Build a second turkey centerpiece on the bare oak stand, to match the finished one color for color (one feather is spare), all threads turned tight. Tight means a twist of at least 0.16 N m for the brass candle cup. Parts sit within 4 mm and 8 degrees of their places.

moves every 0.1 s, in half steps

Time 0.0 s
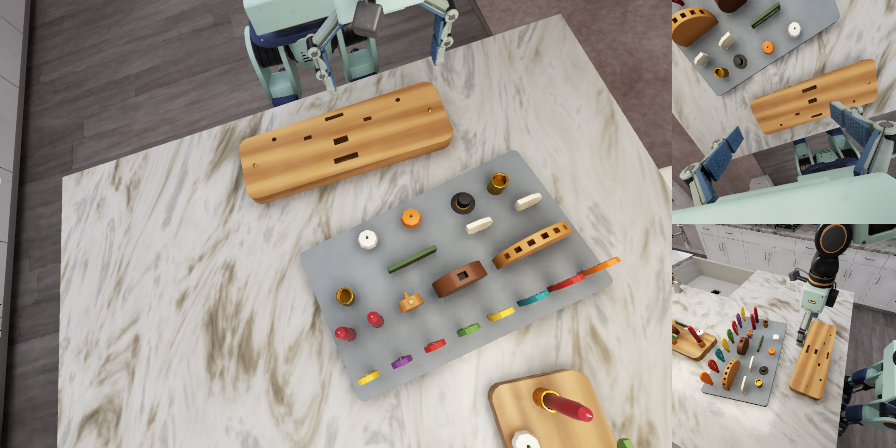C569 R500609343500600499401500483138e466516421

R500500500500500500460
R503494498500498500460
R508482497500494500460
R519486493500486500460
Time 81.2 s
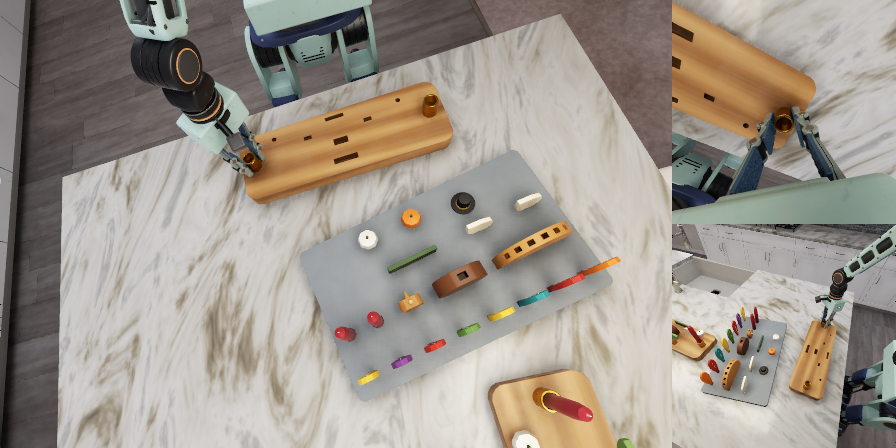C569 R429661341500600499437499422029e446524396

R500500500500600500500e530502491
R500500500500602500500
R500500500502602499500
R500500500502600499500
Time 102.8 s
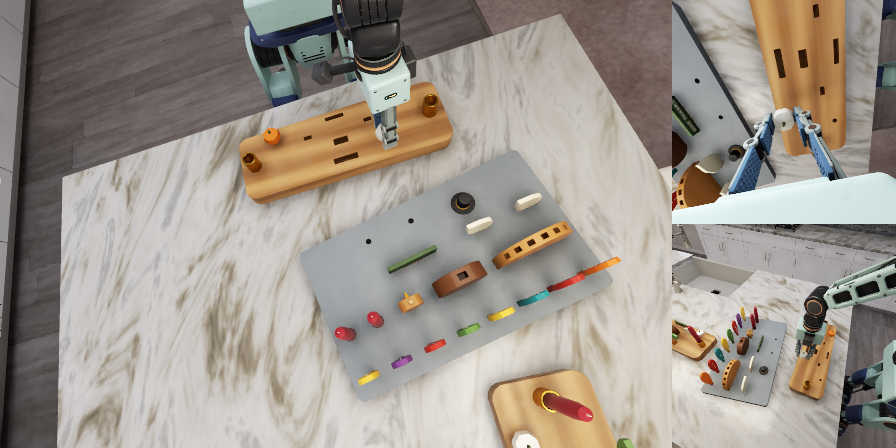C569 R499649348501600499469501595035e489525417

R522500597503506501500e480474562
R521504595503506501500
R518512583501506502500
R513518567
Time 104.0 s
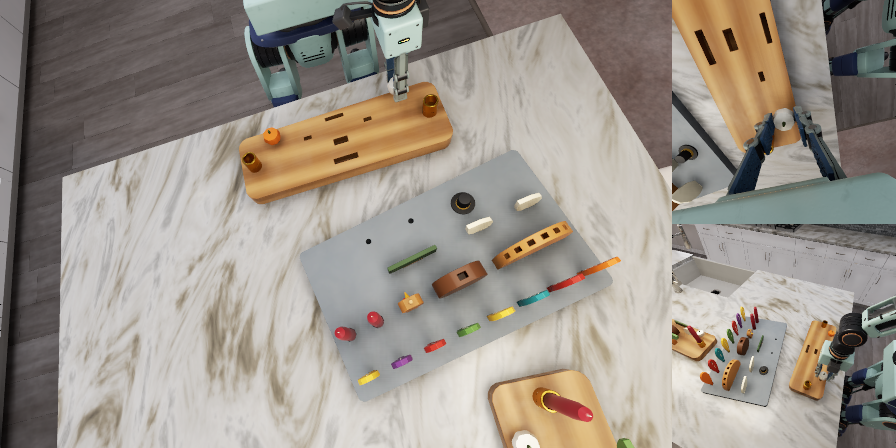C569 R505654374500600500475500597035e485520430

R503510501
R502512499499500498500
R502510499
R501510502
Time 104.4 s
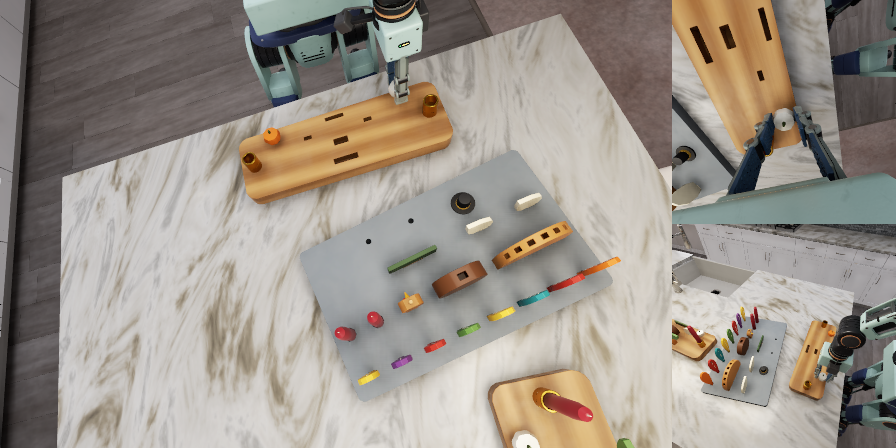C569 R505656374501600500475501597035e486520429

R501512502
R500512500
R500510500
R500510500
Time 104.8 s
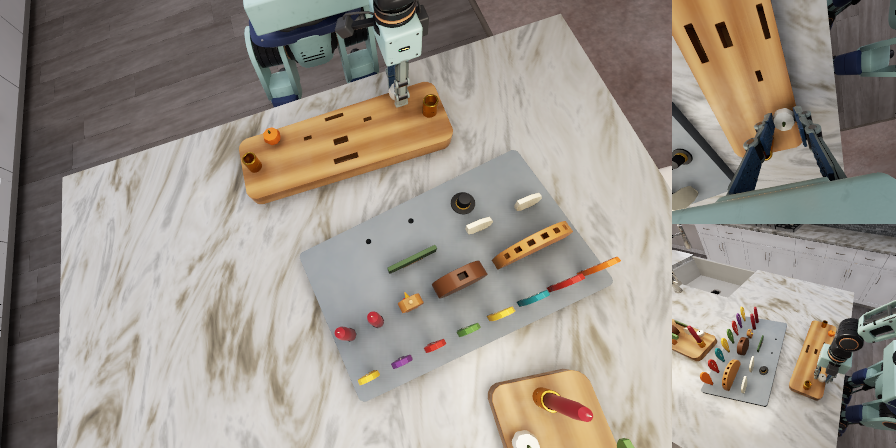C569 R505658374501600500475501597035e488521428

R500510500
R503514501
R503514501
R500510500
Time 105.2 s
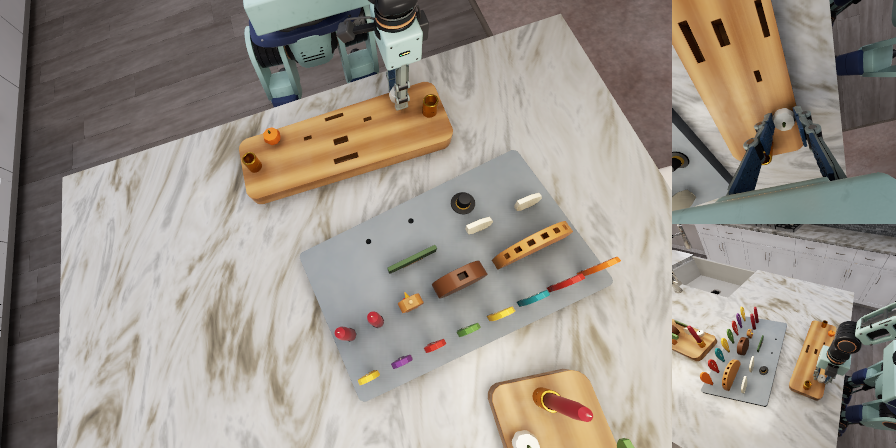C569 R506661374501600499475501597035e490522427

R500510500
hold
hold
R500500500500500500500
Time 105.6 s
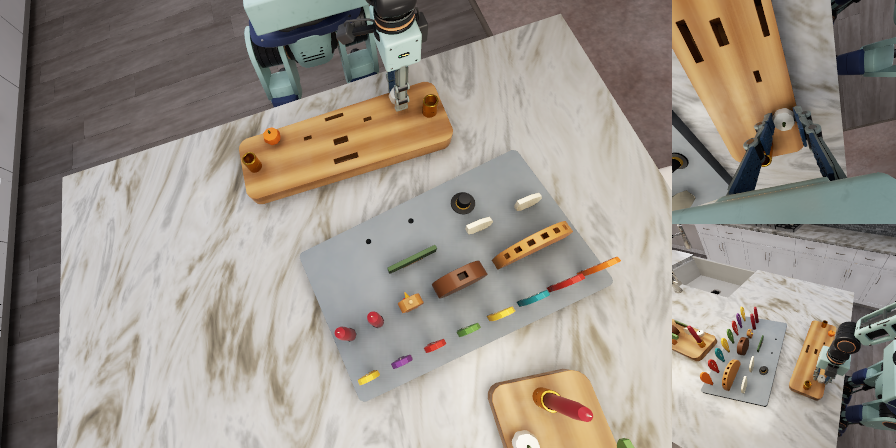C569 R505662374501600499475501597035e490523426

hold
hold
hold
R502500499500500500511
hold
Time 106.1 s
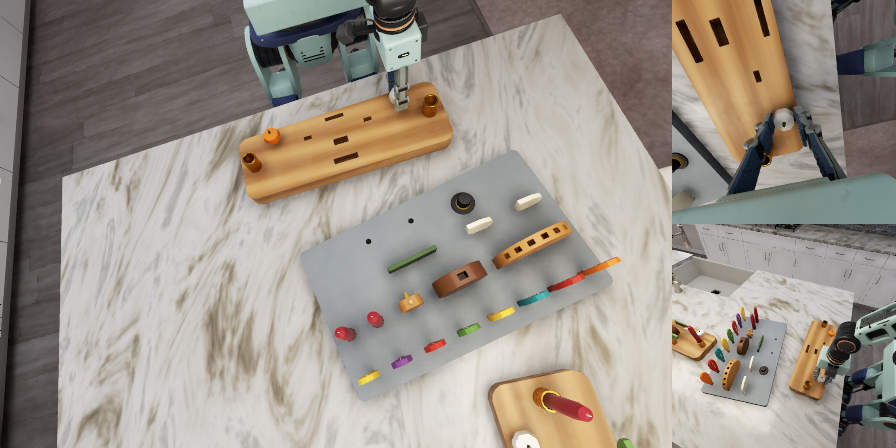C569 R506662374501600499475501597037e490523426

hold
hold
hold
R500488500
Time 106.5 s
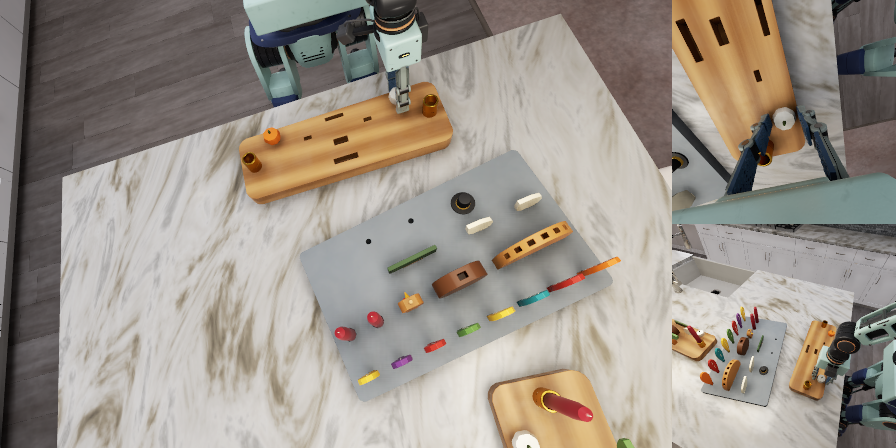C569 R506661373501600499475501597046e490523426

R502472499
R509452488498492501500
R518438472498480501500
R529438459498472501500
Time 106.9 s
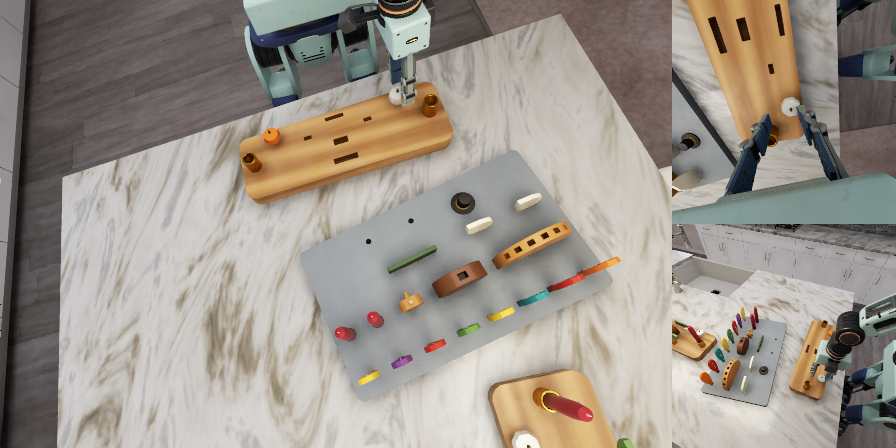C569 R508650369501600498466502594046e485520429

R535444446497466499540
R536462445497464499540
R536474445497464499540
R538482444496464500540
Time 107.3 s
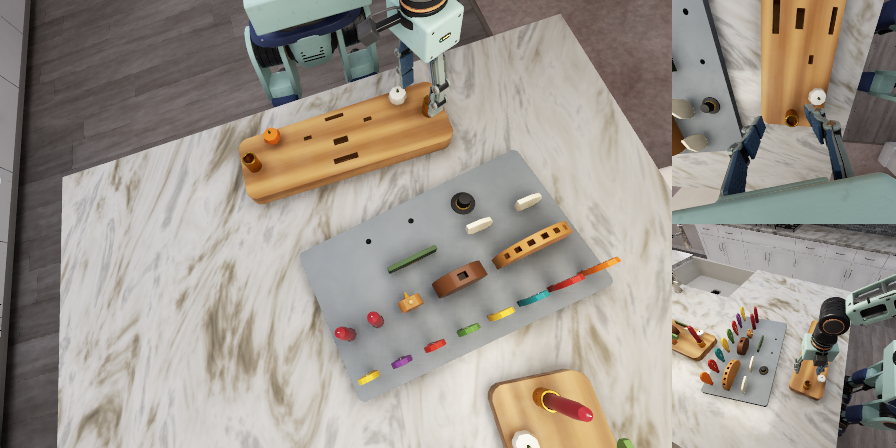C569 R516642357502600497442504581077e486521426

R538488444496464500540
R538492444494464499540
R538494444494464499540
R536494445494464499500
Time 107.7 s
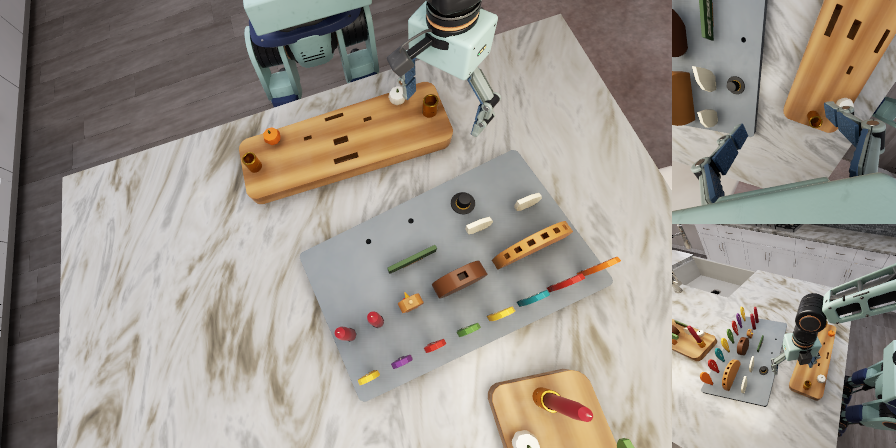C569 R524640345503600494422506562133e492525420

R536496445496464500500
R536498445496464500500
R538500444494464501500
R538500444493464500500
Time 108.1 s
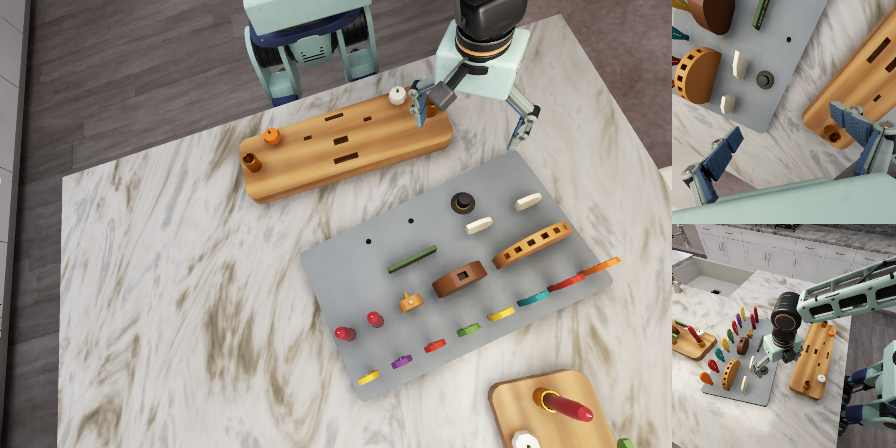C569 R532640333503600491408506538138e497531411

R538500444494464499500e521528466
R536500445496464500500e521532466
R538502444494464501500
R538504444494464501500
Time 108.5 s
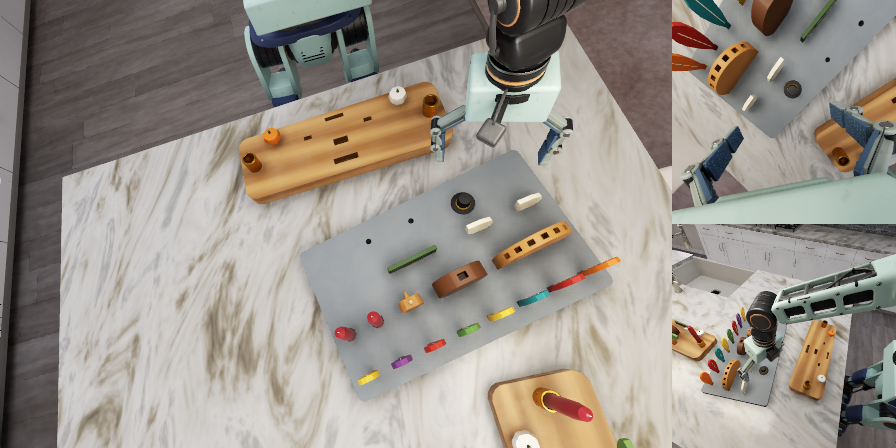C569 R541640321505599489401506512138e501538403

R538504444494464501500
R538506444494464501500
R538506444493464500500
R537508442492464503500
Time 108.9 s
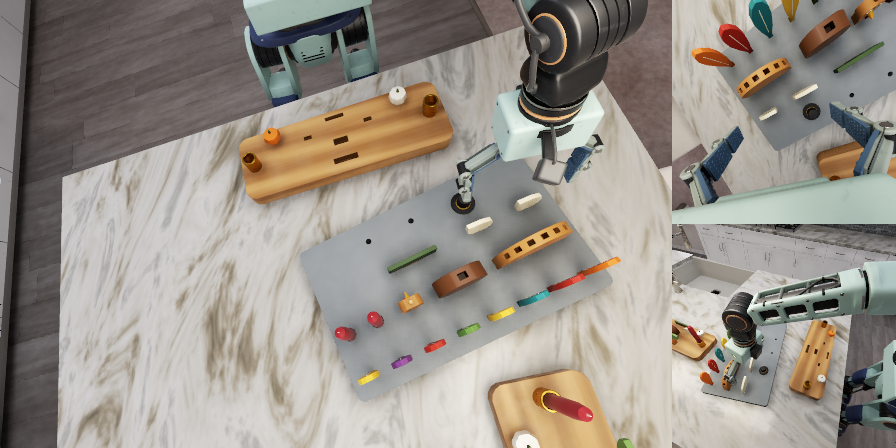C569 R549641308506599487401504484138e504547393

R537512442492466503500
R537518446494468501500
R532522452494472501500
R523524465496480500500
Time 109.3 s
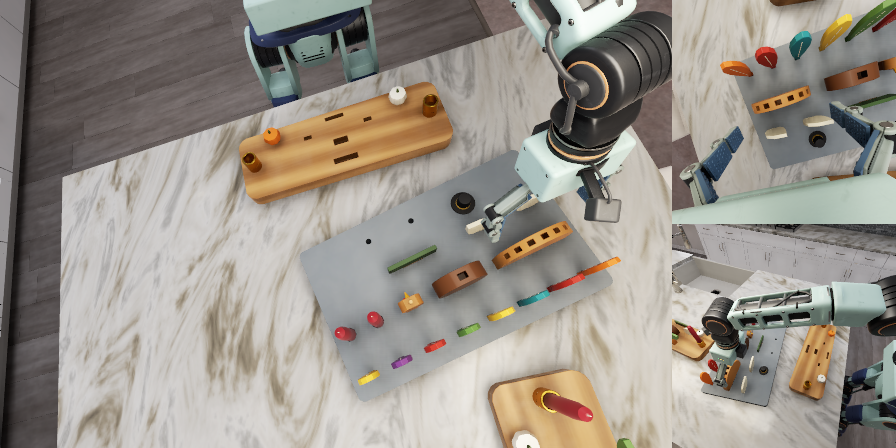C569 R556645297506599484408500462138e506561383

R514522477497488499500
R507514489
hold
hold
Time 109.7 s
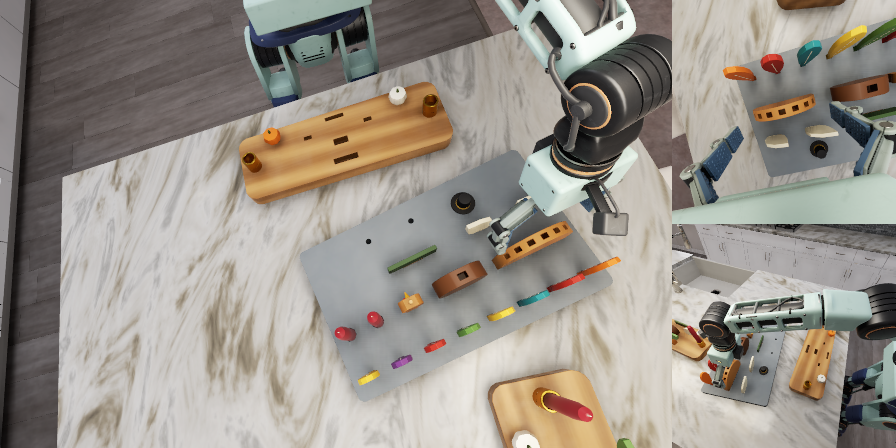C569 R557647295507598484409500459138e506566380

hold
R502510499
R501524497
R501536494498498501500
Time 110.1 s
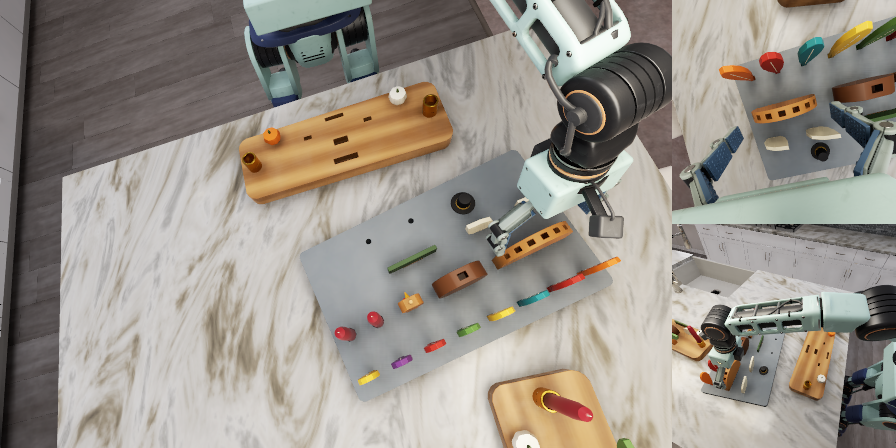C569 R557651295507598484409500459138e507567380

R503542493
R505550492
R504552491
R504552491
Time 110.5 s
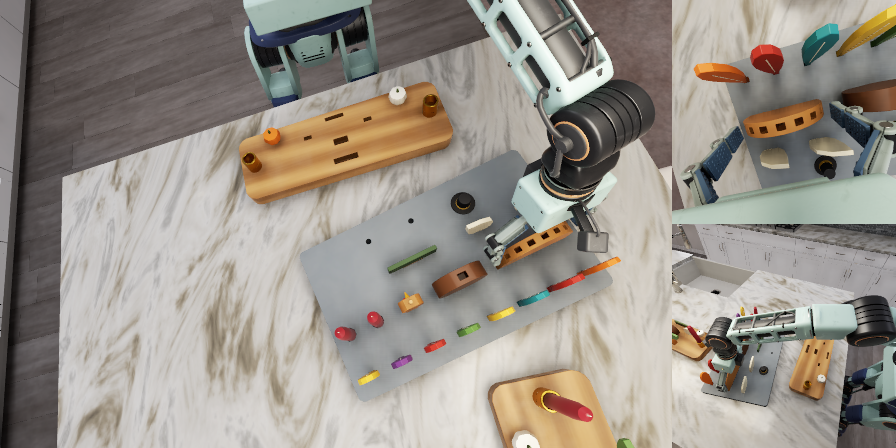C569 R558661293507598483409499458138e508573378

R505548492
R503538493
R502526496
R501510497
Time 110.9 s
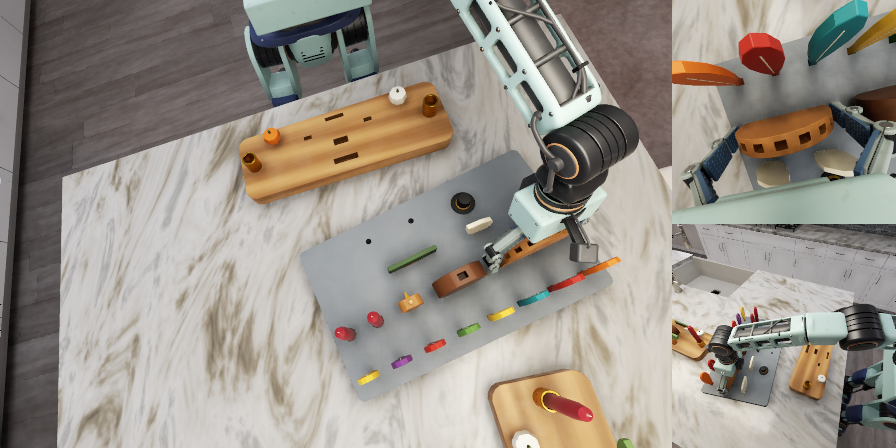C569 R559668292507598483409499458138e508579376

hold
hold
R500500500
R500500500500500500485
hold
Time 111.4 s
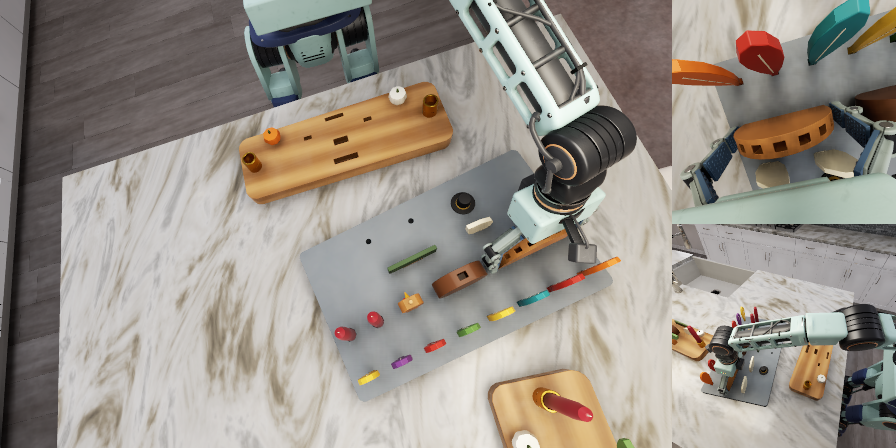C569 R559669292507598483409499458137e508579376

hold
hold
hold
hold
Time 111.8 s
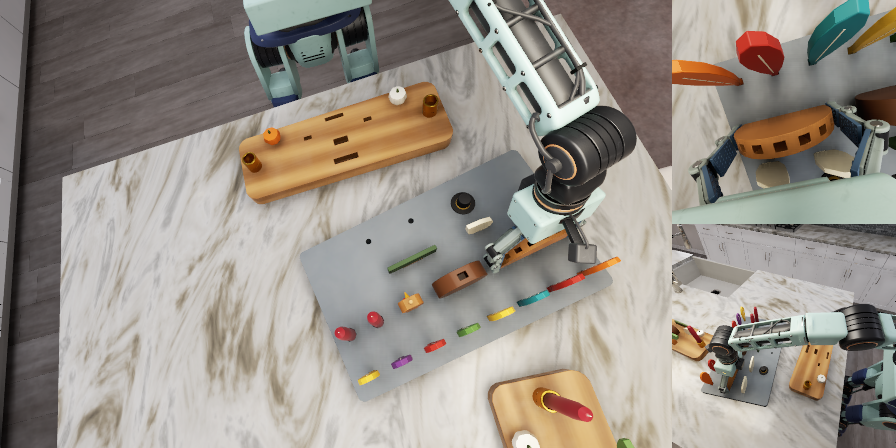C569 R559669292507598483409500458129e508579376

R500502500500500500490
hold
hold
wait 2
R500494500
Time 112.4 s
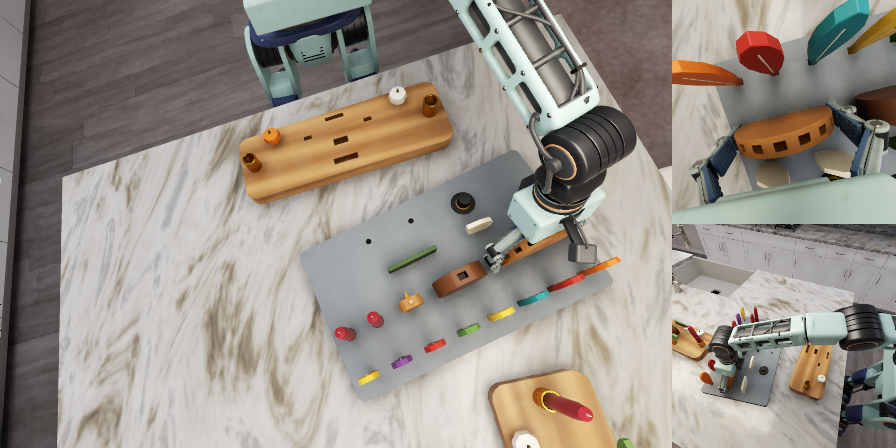C569 R559669292507598483409500458129e508579376

R500486500
R502474499
R500466500
R493454504
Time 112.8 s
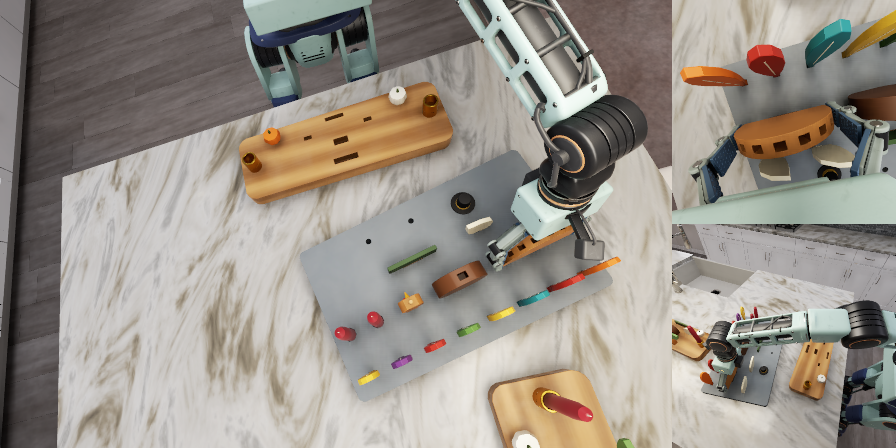C569 R558663292507598483409500458129e508577376

R483440511500502500500
R463432523500504500500
R444434535500504500500
R430448546501504502500e475402551
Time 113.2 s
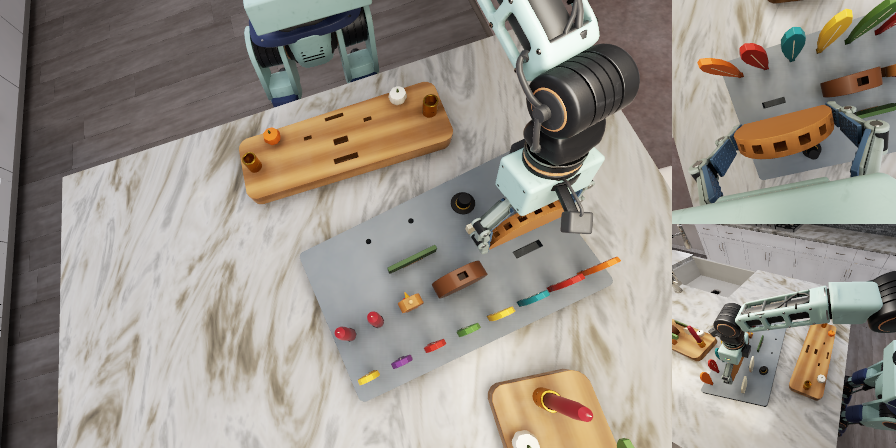C569 R549650297508598482408500460129e504560382

R418464551501506502500e472410553
R415480553503506501500e466422547
R413488554503506501500
R413496554
